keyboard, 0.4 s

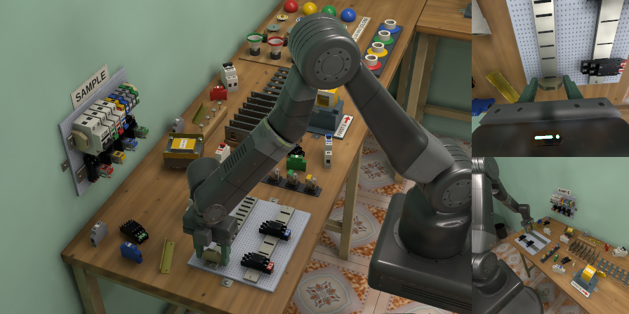R -86 1028 921, 0 100 0, 91 0 -41, 53. Base. Camera 1058, -2 63 78, 100 3 0

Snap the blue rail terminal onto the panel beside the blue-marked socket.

> r12 s1
